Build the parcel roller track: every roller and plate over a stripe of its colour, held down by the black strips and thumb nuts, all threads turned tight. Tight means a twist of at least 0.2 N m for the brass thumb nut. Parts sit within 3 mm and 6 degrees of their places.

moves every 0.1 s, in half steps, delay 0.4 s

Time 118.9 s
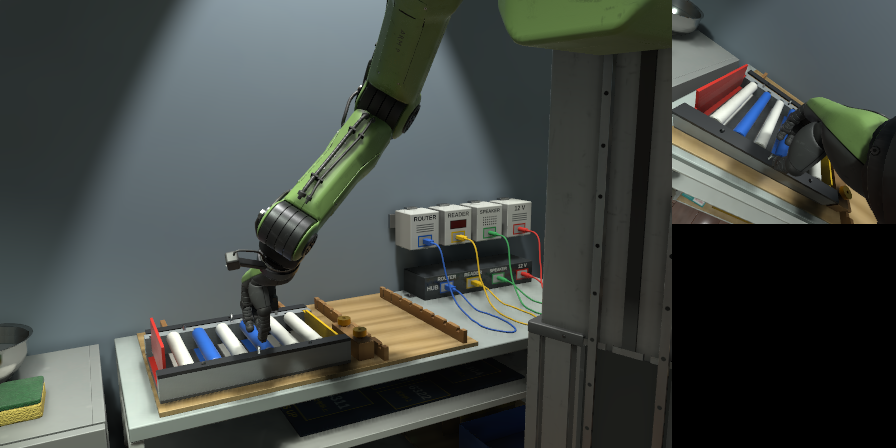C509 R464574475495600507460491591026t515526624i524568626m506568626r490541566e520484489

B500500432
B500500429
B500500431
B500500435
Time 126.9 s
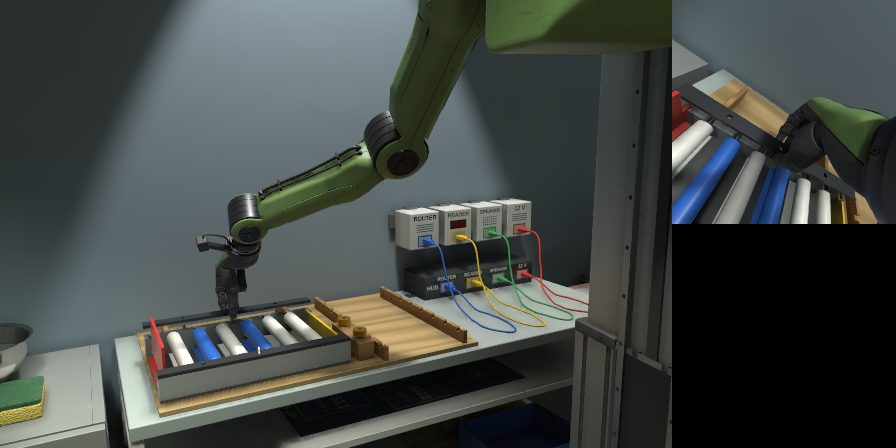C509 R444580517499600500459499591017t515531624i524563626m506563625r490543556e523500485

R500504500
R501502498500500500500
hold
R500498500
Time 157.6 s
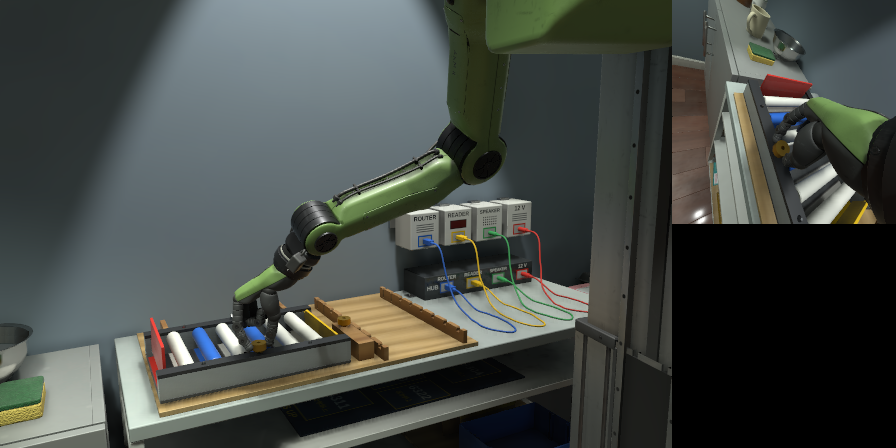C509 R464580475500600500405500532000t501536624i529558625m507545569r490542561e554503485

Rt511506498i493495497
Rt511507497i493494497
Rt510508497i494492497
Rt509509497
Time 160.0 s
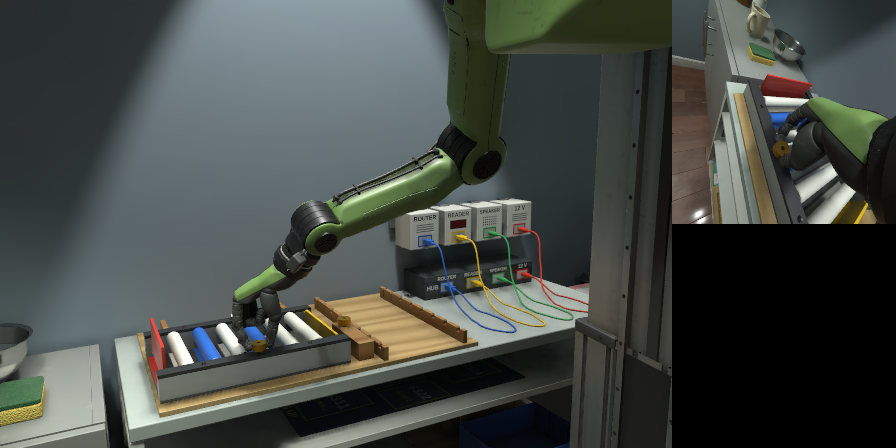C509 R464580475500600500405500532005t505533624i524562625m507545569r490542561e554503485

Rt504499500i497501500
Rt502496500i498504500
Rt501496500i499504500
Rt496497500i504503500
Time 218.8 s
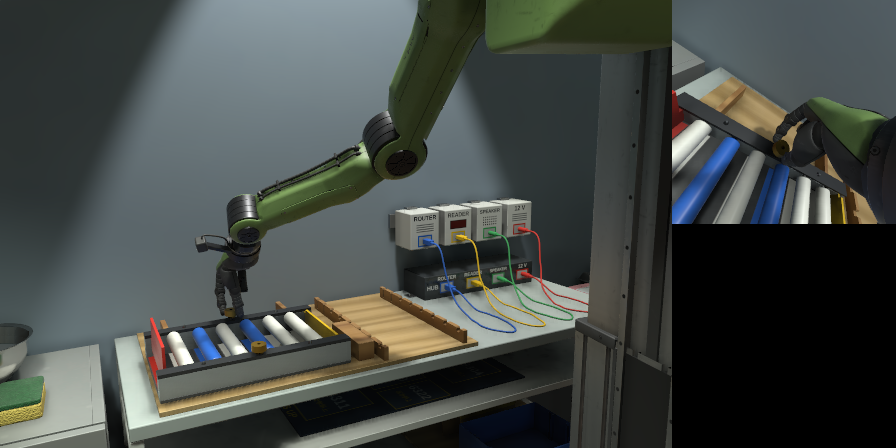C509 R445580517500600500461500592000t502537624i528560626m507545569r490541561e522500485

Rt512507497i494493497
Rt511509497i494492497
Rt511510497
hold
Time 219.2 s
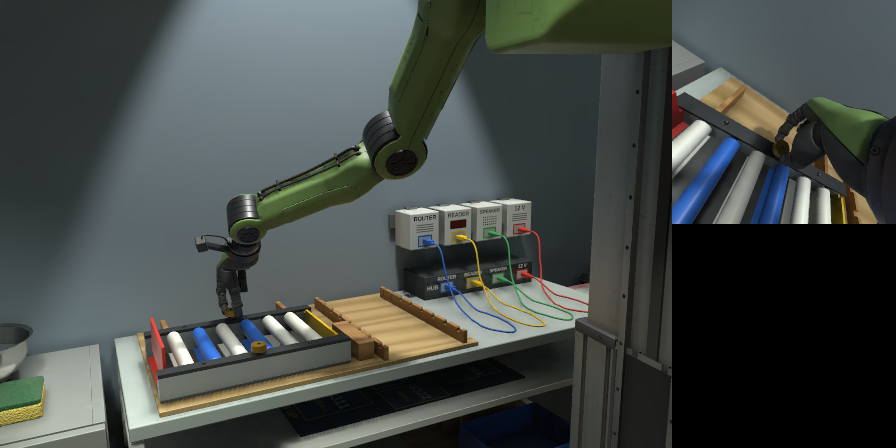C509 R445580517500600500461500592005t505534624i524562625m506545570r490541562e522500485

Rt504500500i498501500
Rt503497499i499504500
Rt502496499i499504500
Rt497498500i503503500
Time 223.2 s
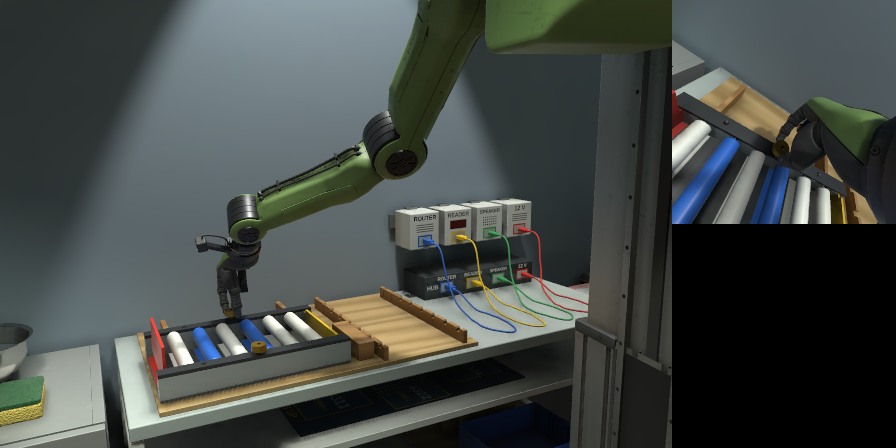C509 R445580517500600500461500592007t508532624i522563626m507545570r490541562e522500485

Rt503496499i499505500
Rt501496500
Rt495498500i504503500
Rt488501500i511499500
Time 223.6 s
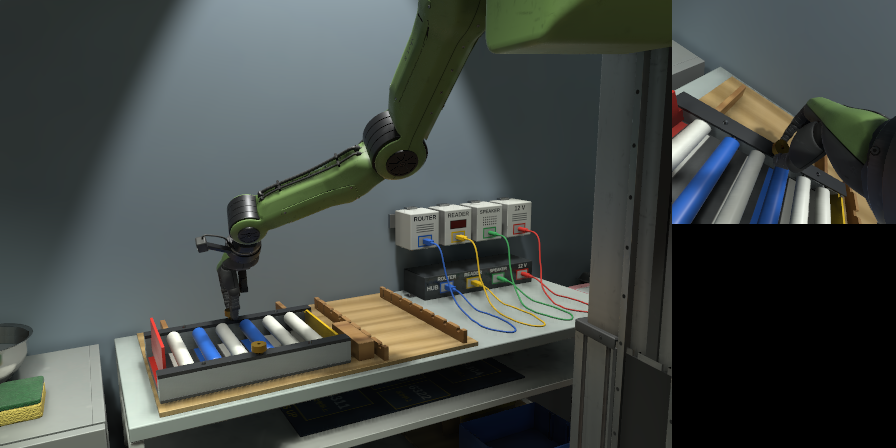C509 R445580517500600500461500592009t515530625i516565625m507545570r490541562e522500485

Rt484506500i514494500
Rt488508500i512492500
Rt495509500i504492500
Rt504510499i498491498
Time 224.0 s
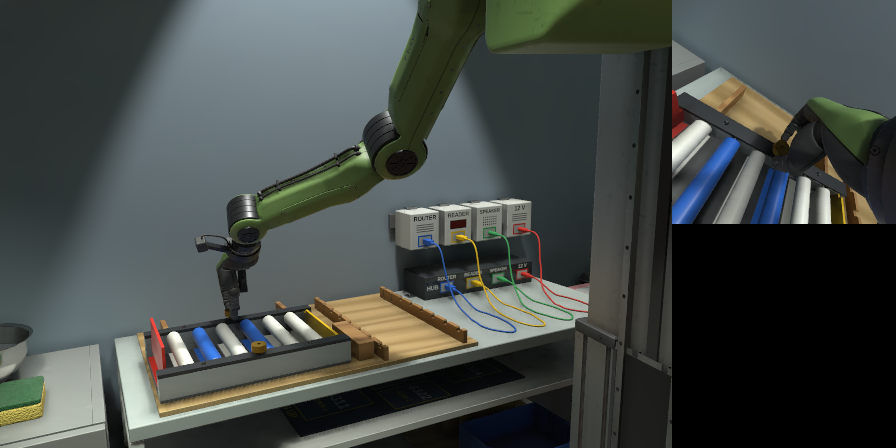C509 R445580517500600500461500592016t514527624i517569625m507545570r490541562e522500485

Rt508511499i494490498
Rt509506499
R500500500i495493498
Rt509505499i495494497
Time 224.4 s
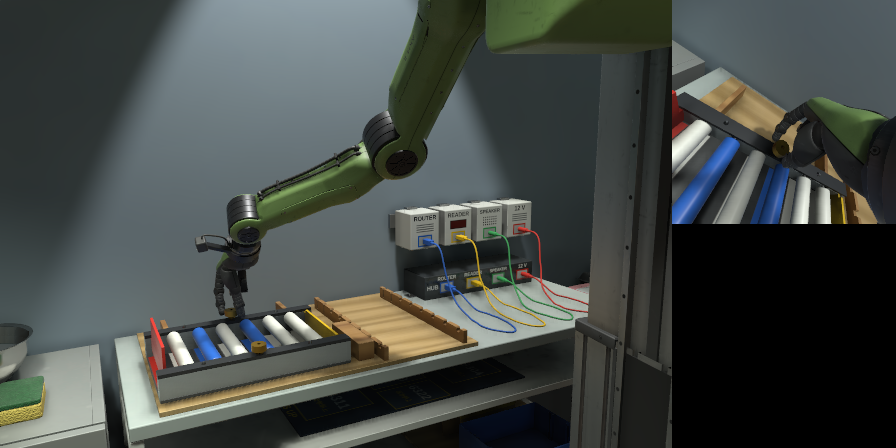C509 R445580517500600500461500592003t500535625i530561625m507545570r490541562e522500485

Rt510505499i494494497
Rt511506498i494494497
Rt512507497i494493497
Rt511508497i494492497
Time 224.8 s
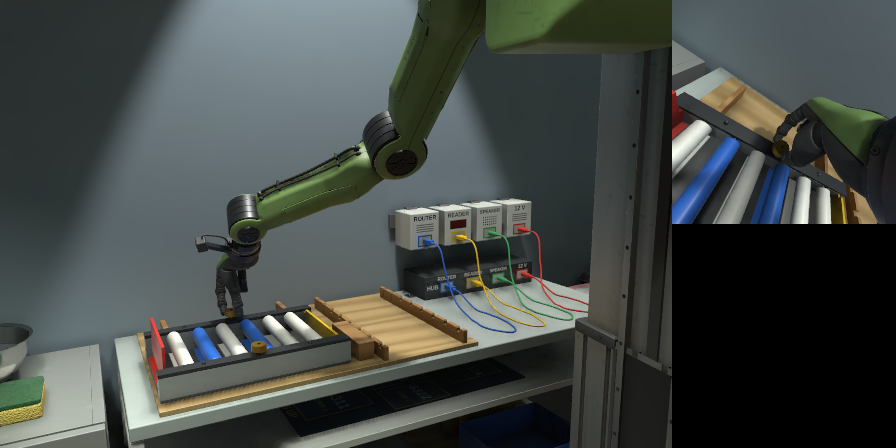C509 R445580517500600500461500592002t503536624i527560626m507545570r490541562e522500485

Rt511510497i495491497
hold
Rt505501500i498501500
Rt503498499i498504500
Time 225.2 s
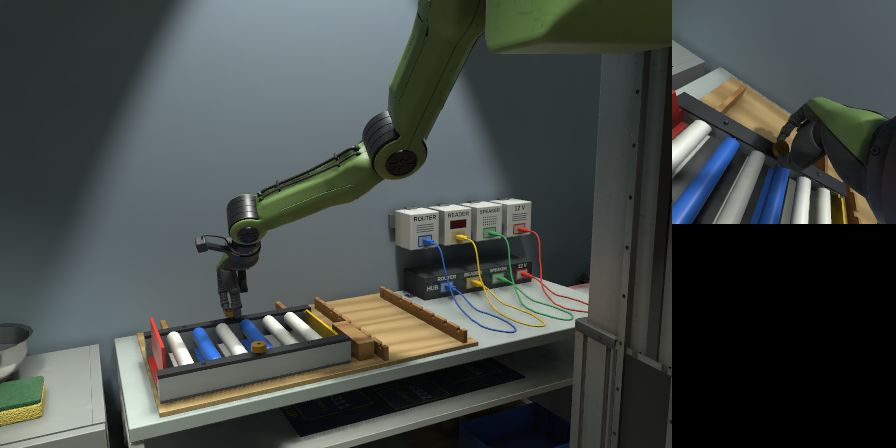C509 R445580517500600500461500592008t509531624i521564625m507545570r490541562e522500485

Rt502497499i499504500
Rt498498500i502503500
Rt491500500i509500500
Rt485504500i514496500
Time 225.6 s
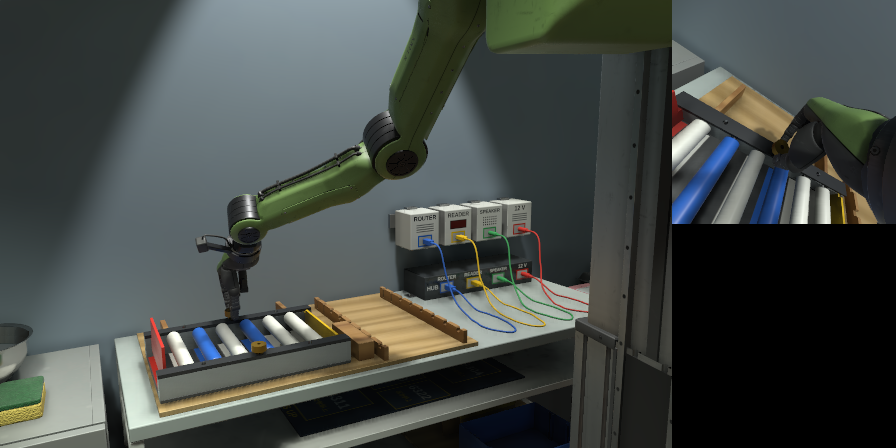C509 R445580517500600500461500592011t515529625i515566625m507545570r490541562e522500485

Rt485507500i513493500
Rt492508500i507493500
Rt501510500i500492499
Rt507511499i495490498
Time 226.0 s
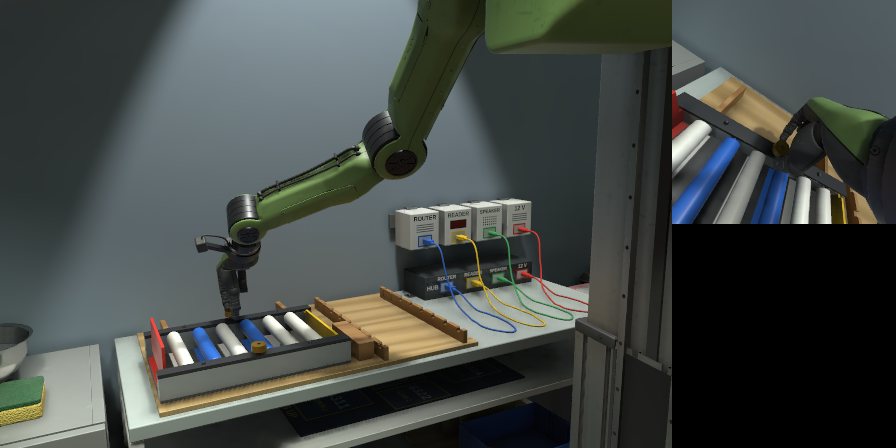C509 R445580517500600500461500592015t511527624i521569625m507545570r490541562e522500485

Rt508510498i494490497
Rt509506499i495492498
Rt509505499i495493497
Rt510505499i495493497
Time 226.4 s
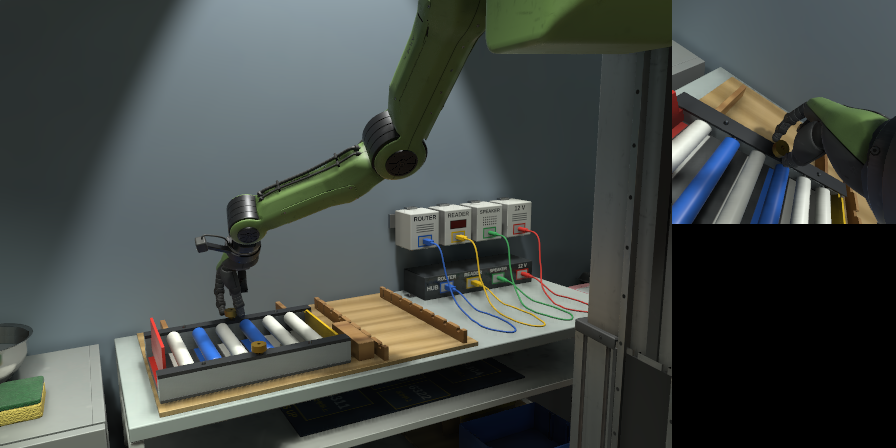C509 R445580517500600500461500592002t501536625i530561625m507545570r490541562e522500485

Rt511506498i494493497
R501500498t512507498i494493497
Rt512508497i493492497
Rt511509497i494491497
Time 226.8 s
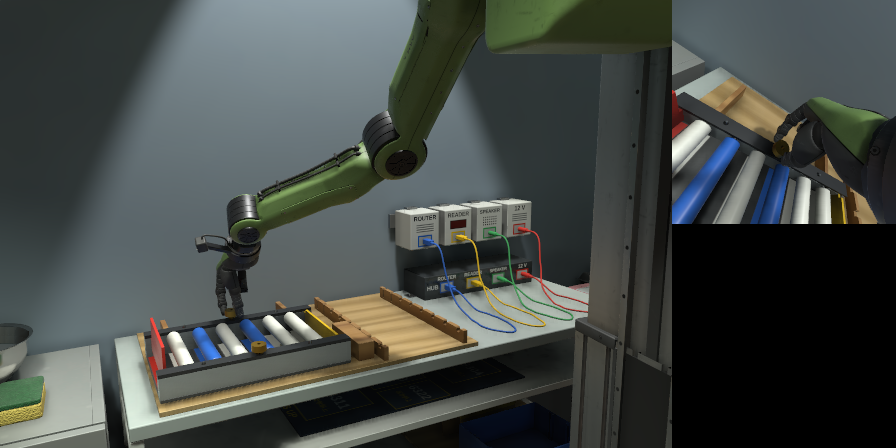C509 R445580517500600500461500592003t503535624i527561626m507545570r490541562e522500485

Rt510510497
hold
Rt503498500i499502500
Rt501496500i499504500
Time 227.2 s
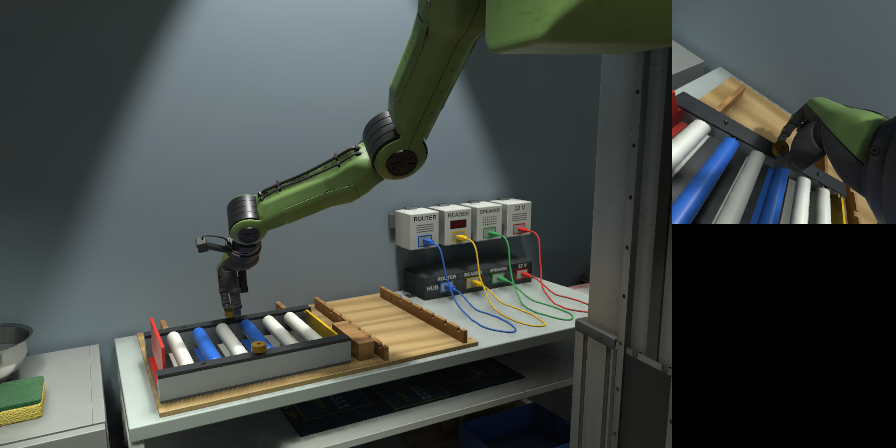C509 R445580517500600500461500592009t511531624i519565626m507545570r490541562e522500485

Rt499496500i500504500
Rt494498500i506502500
Rt487502500i512498500
Rt484506500i514494500
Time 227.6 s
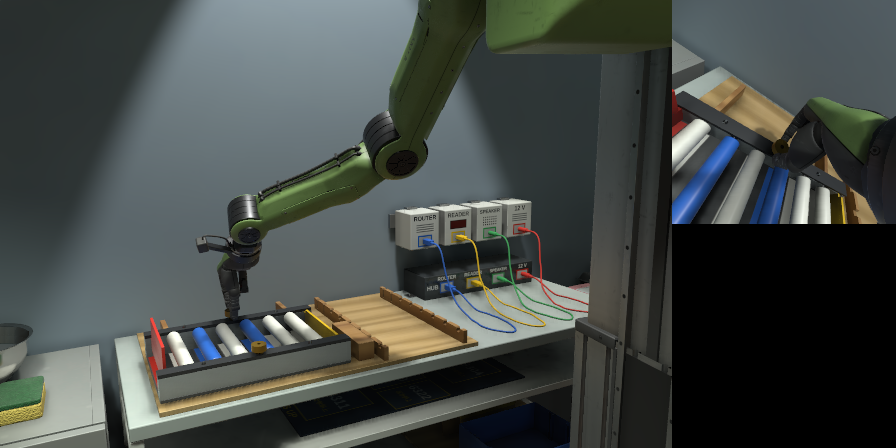C509 R445580517500600500461500592011t516529625i515566625m507545570r490541562e522500485

Rt489508500i510493500
Rt497509499i503492499
Rt505511499i497490498
Rt508511499i494489498
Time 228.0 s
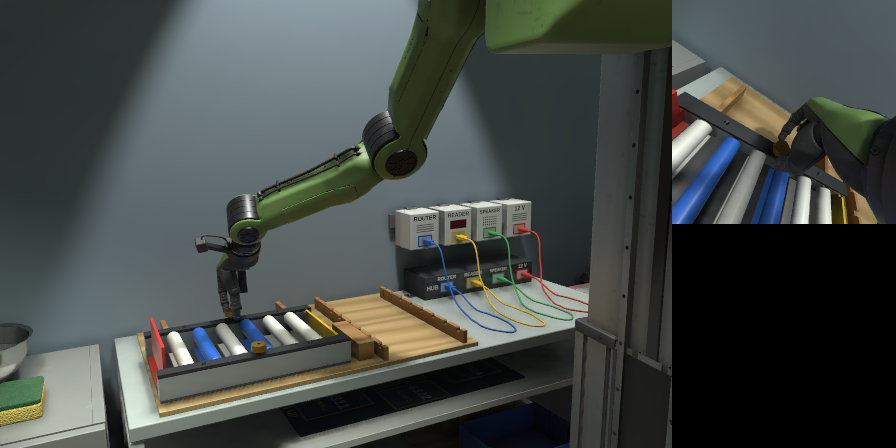C509 R445580517500600500461500592012t505529625i526567626m507545570r490541562e522500485

Rt509506499i495493498
hold
Rt509505499i495494497
Rt509505498i494494497
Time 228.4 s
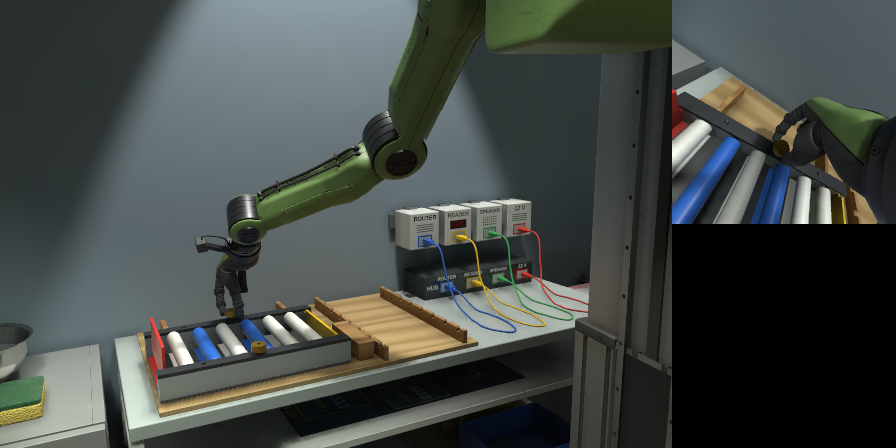C509 R445580517500600500461500592000t502537624i529559625m507545570r490541562e522500485

Rt510506498i493494497
Rt511507497i493493497
Rt511508497i494492497
Rt510509497i496491497
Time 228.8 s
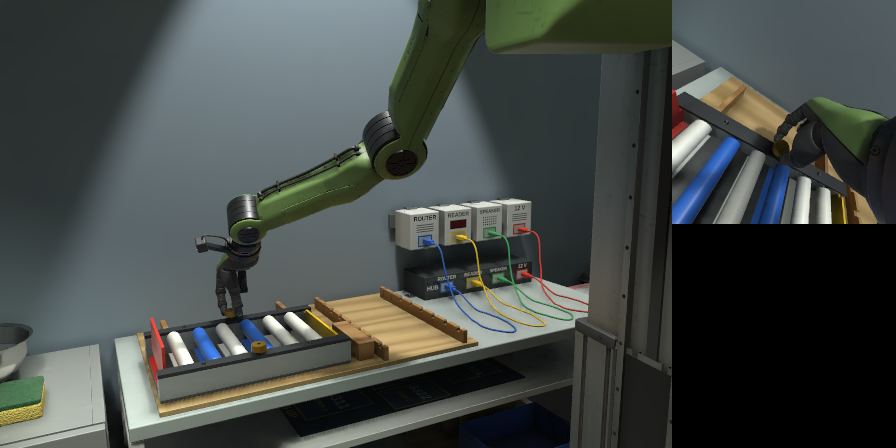C509 R445580517500600500461500592004t505534624i525562625m507545570r490541562e522500485

Ri498490498
Rt503500500i498501500
Rt502497500i498504500
Rt501496500i499504500
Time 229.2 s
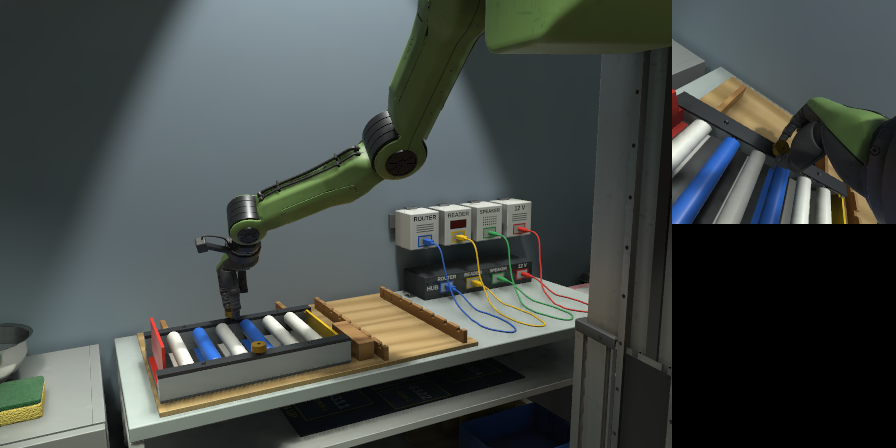C509 R445580517500600500461500592009t514531624i517565625m507545570r490541562e522500485

Rt497497500i504503500
Rt489500500i510500500
Rt484505500i514496500
Rt486508500i513493500
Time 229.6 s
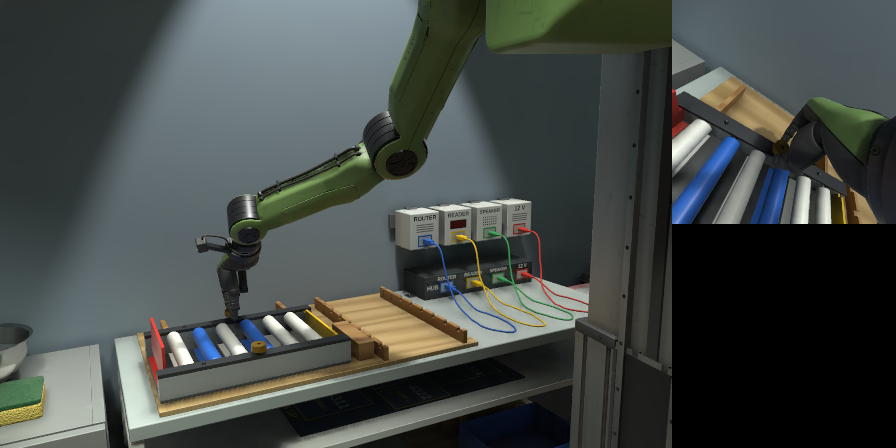C509 R445580517500600500461500592013t517528625i515568625m507545570r490541562e522500485

Rt494509499i506492499
Rt503510499i499491498
Rt508511499i494489498
Rt509506500i494492499
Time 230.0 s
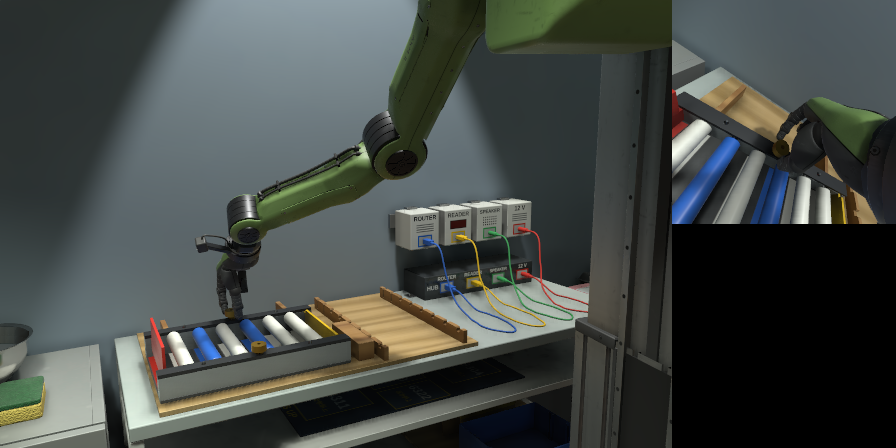C509 R445580517500600500461500592012t504529625i527567626m507545570r490541562e522500485

Ri495493498
Rt509505499i495493497
Rt510505498i495494497
Rt511506498i494494497
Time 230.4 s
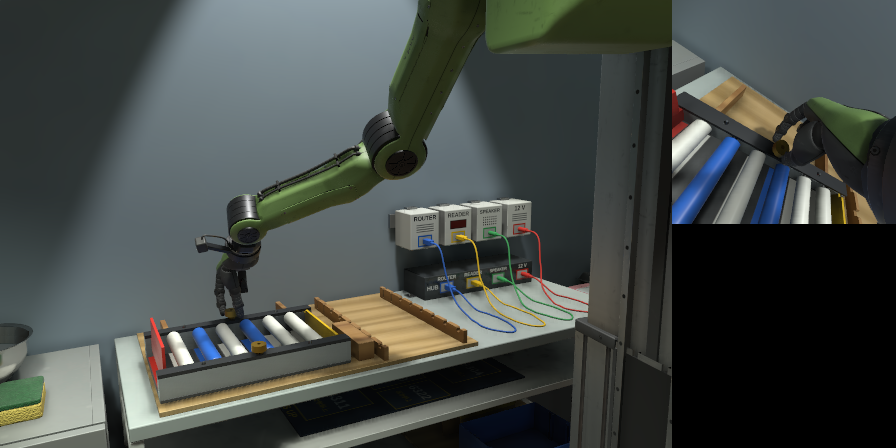C509 R445580517500600500461500592000t502537624i529560625m507545570r490541562e522500485

Rt512507497i494493497
Rt512508497i494492497
Rt511509497i494491497
Rt509511497
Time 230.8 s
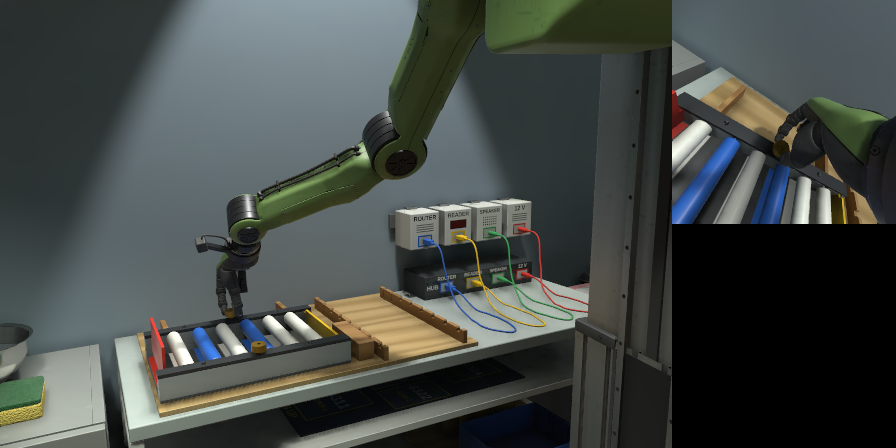C509 R445580517500600500461500592004t505534624i525562626m507545570r490541562e522500485

Rt505501500i497500500
Rt503498500i499503500
Rt502496500i499504500
Rt499497500i501503500
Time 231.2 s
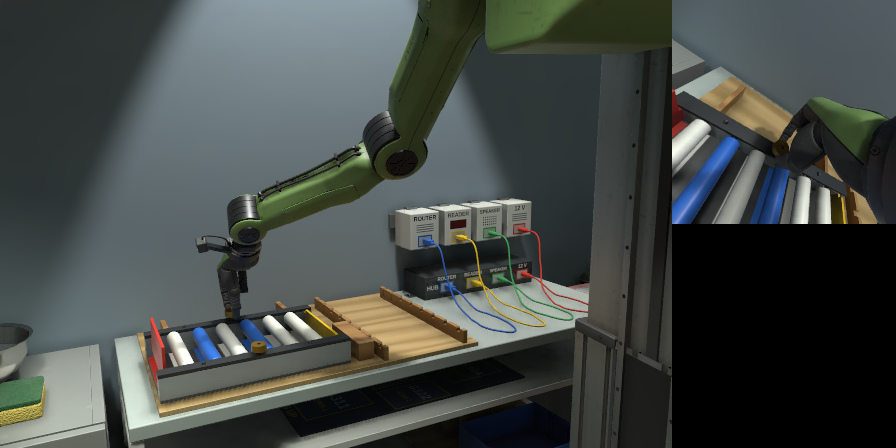C509 R445580517500600500461500592010t513530624i516565625m507545570r490541562e522500485

Rt492499500i507501500
Rt486504500i513497500
Rt485507500i515493500
Rt491508499i509492499
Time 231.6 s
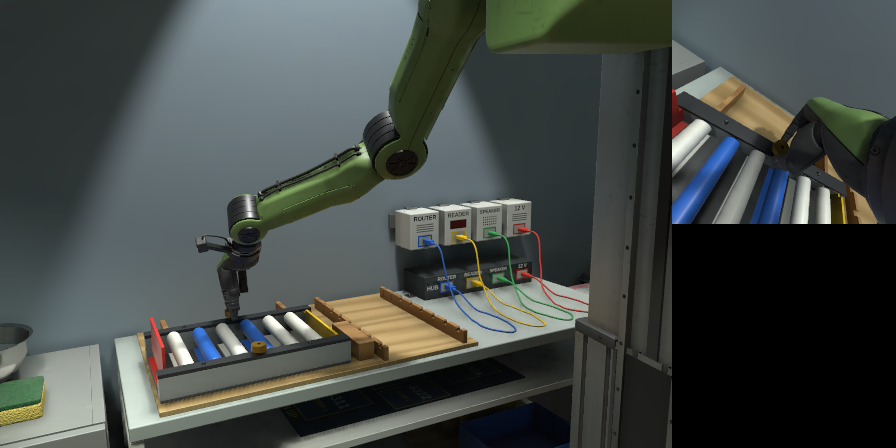C509 R445580517500600500461500592014t517527625i514568625m507545570r490541562e522500485

Rt499509499i501492499
Rt506511499i495490498
Rt508510499i494490498
Rt509506500i495492498
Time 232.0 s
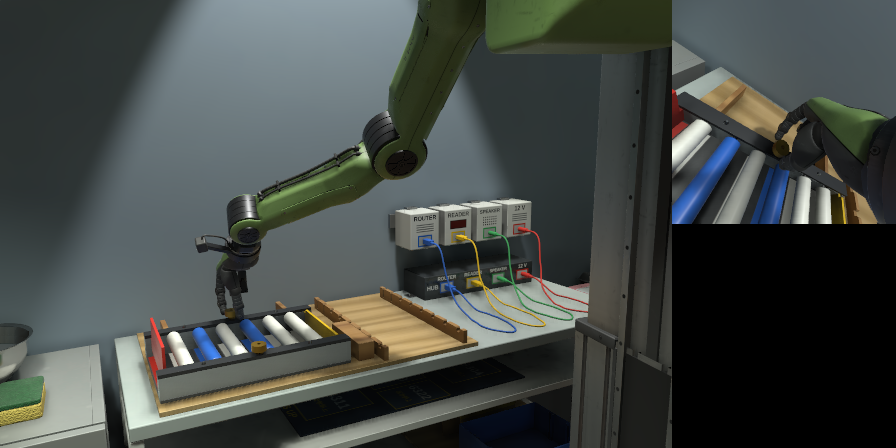C509 R445580517500600500461500592009t502531625i529565626m507545570r490541562e522500485

Rt509506499
Rt510506499i495493497
Rt510506498i494493497
Rt511507498i493493497
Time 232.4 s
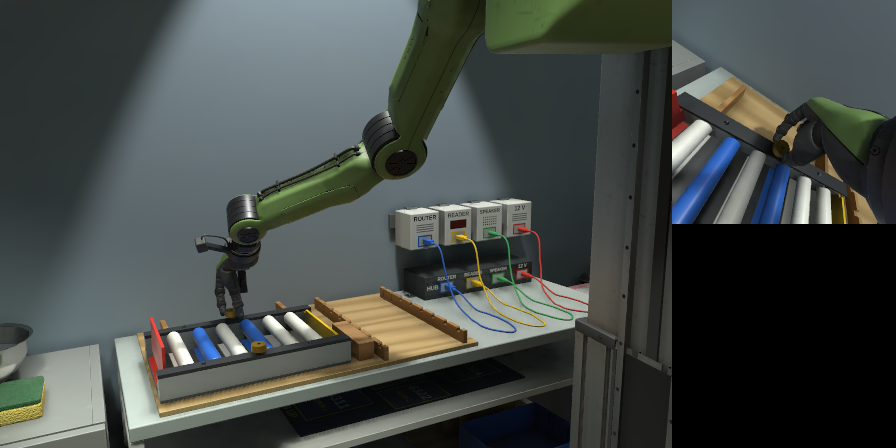C509 R445580517500600500461500592001t502537624i528561626m507545570r490541562e522500485

Rt511508497i493492497
Rt510509497i494491497
Rt509510497i496490497
hold
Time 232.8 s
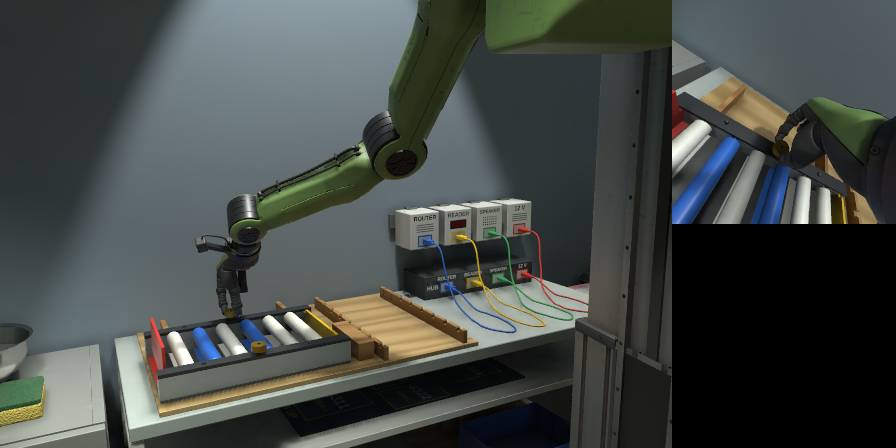C509 R445580517500600500461500592006t506533625i524563626m507545570r490541562e522500485

Rt503499499i499501500
Rt502496499i499504500
Rt500496500i499504500
Rt494498500i504503500
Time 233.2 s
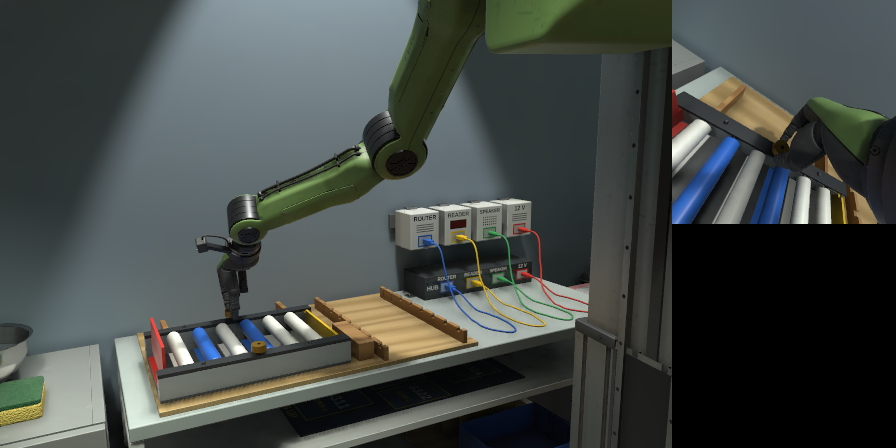C509 R445580517500600500461500592009t515531625i516565626m507545570r490541562e522500485

Rt488501500i511499500
Rt485506500i515495500
Rt488508500i511493500
Rt495509500i504492499
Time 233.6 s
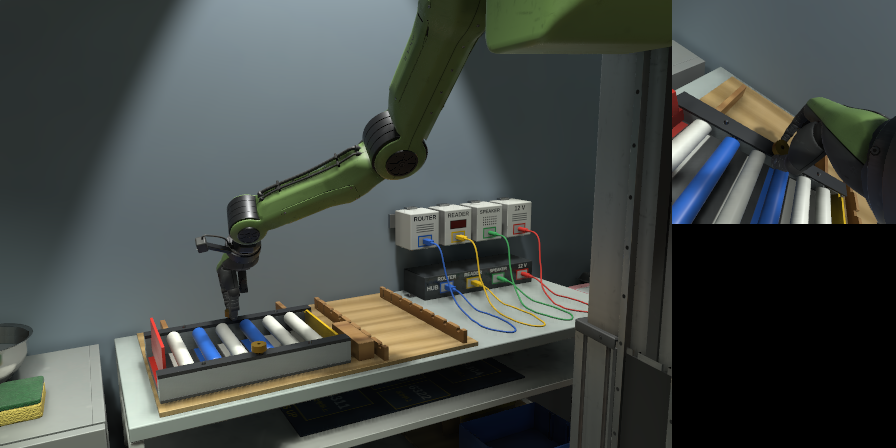C509 R445580517500600500461500592015t516527624i516569626m507545570r490541562e522500485

R500500500t503510499i497490498
Rt508510499i495489498
Rt509506499i495493498
hold
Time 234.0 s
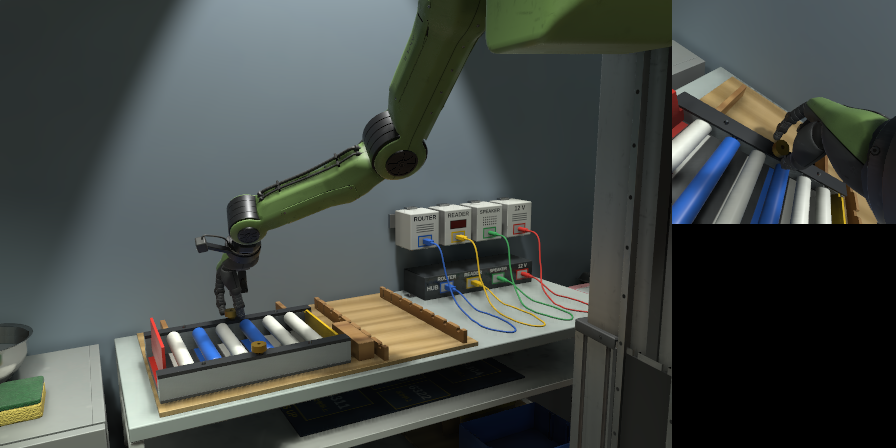C509 R445580517500600500461500592007t500532625i530564626m507545570r490541562e522500485

Rt509505499i495494497
Rt510505498i495494497
Rt511506498i494494497
Rt511507498i493493498
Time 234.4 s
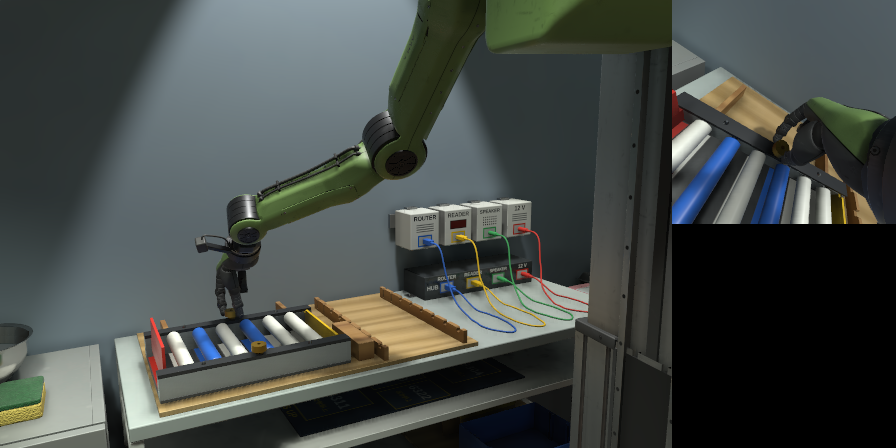C509 R445580517500600500461500592001t503537624i528560626m507545570r490541562e522500485

Rt511508497i493492497
Rt510509497
Rt509510497
Rt504500500i498501500
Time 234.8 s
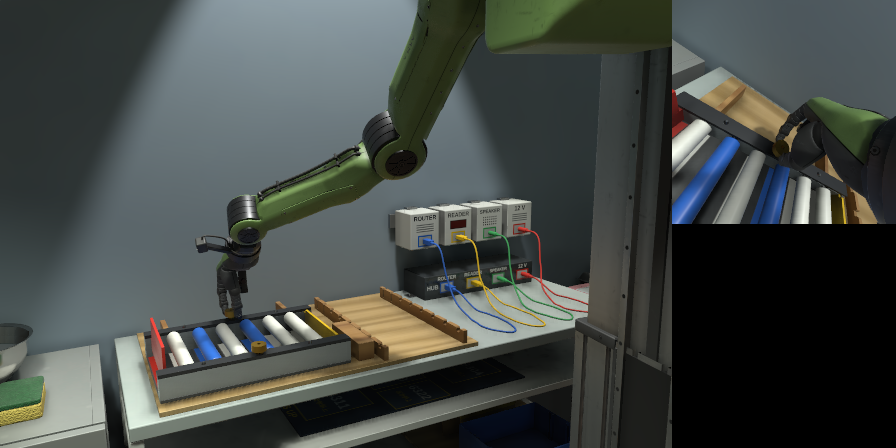C509 R445580517500600500461500592007t508532624i522564626m507545570r490541562e522500485

Rt503498499i498504500
Rt502497499i498505500
Rt498497500i502503500
Rt491499500i509500500
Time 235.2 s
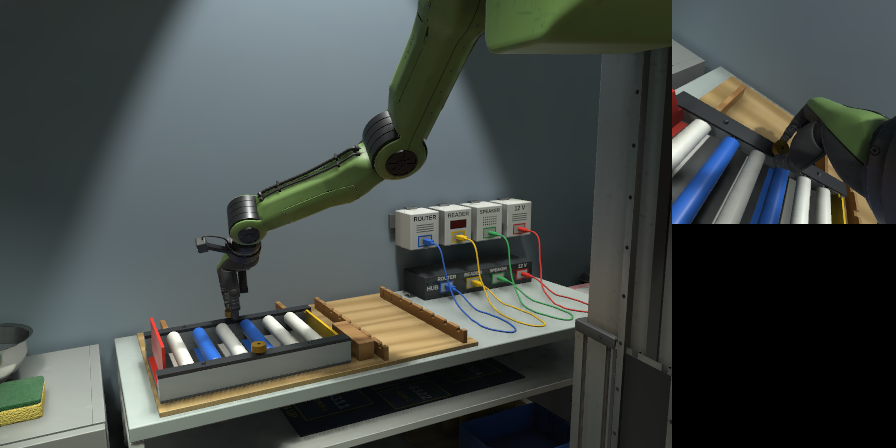C509 R445580517500600500461500592010t515530625i516565625m507545570r490541562e522500485

Rt485504500i514496500
Rt485507500i514493500
Rt492508500i507493500
Rt501509500i500491499
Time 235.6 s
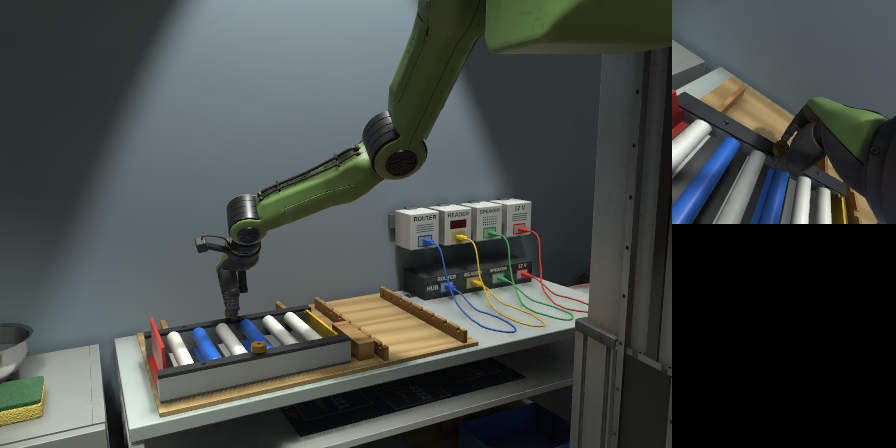C509 R445580517500600500461500592015t515527624i516569625m507545570r490541562e522500485

Rt507511499i495490498
Rt508510499i494490498
Rt508506499i495493498
Rt509506499i495493497
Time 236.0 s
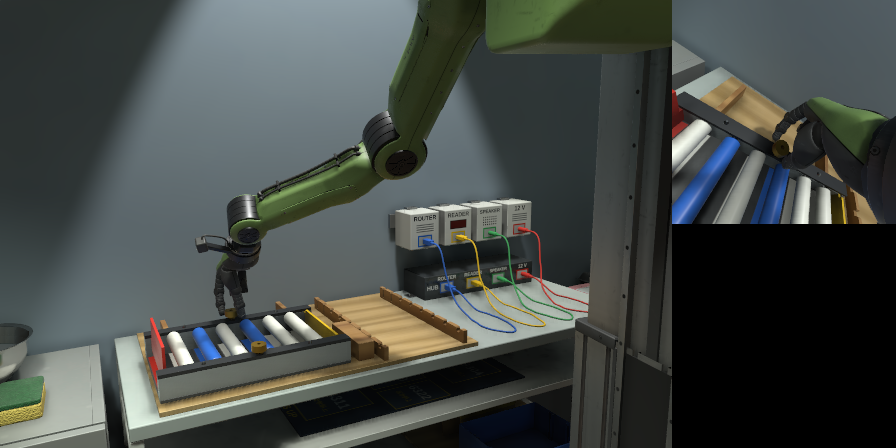C509 R445580517500600500461500592005t500533624i531562626m507545570r490541562e522500485

Rt510505499i495494497
Rt511506498i494494497
Rt511507498i493493497
Rt511508497i493492497
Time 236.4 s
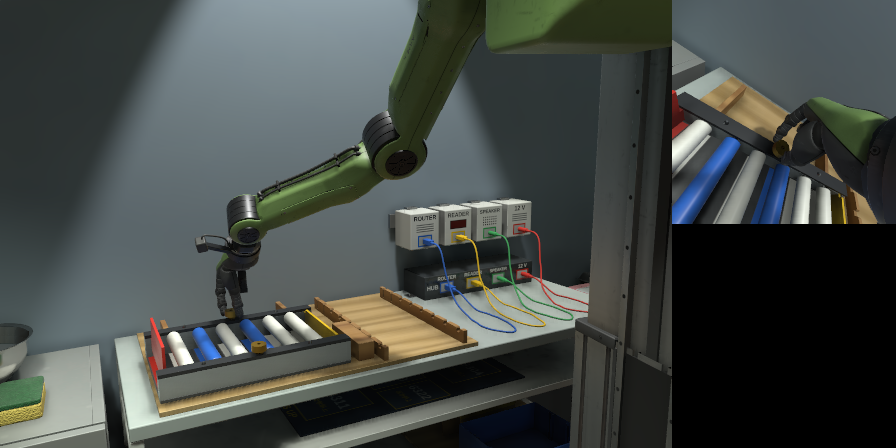C509 R445580517500600500461500592001t503536624i527560626m507545570r490541562e522500485

Rt511509497i494491497
Rt510511497
hold
Rt503499499i499502500
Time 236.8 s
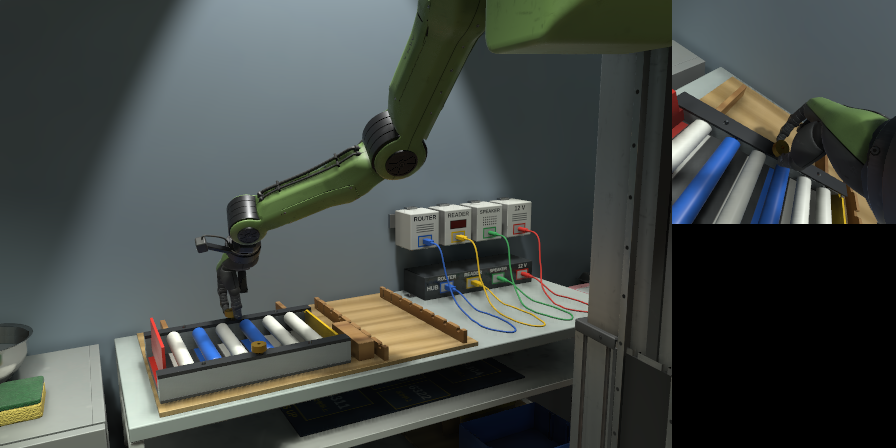C509 R445580517500600500461500592008t508532625i521564626m507545570r490541562e522500485

Rt502496499i499505500
Rt500497500i500504500
Rt494499500i506502500
Rt487503500i512498500
